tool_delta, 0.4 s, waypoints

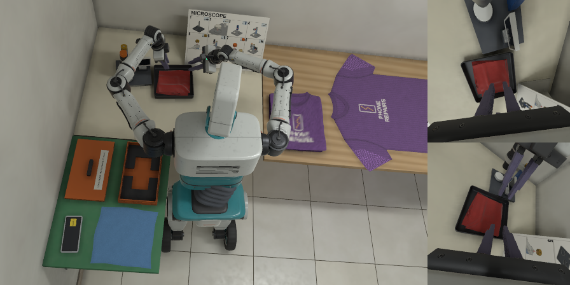R 59 1653 1321, -57 77 29, -8 -40 92, 24. L -68 1648 1318, 23 96 13, -5 -12 99, 24. Base. Camera 1789, 9 88 47, 99 -10 0

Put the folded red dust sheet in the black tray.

R528482421501500500500 L450457443501500500500 B500500500
